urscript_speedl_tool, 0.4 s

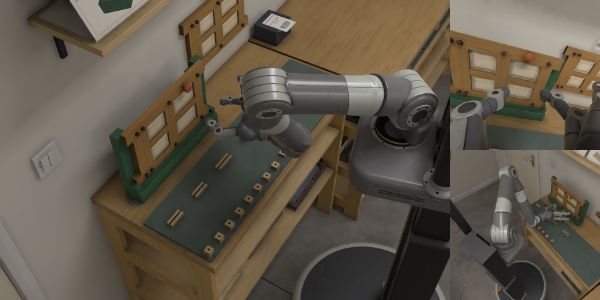R -81 1280 1296, -80 14 58, 56 -19 81, 59, tips 0 -42 176, 30 125 157, 0 40 178, -30 122 159. Base. Camera 1505, -4 75 66, 100 5 0

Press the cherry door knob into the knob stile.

halt
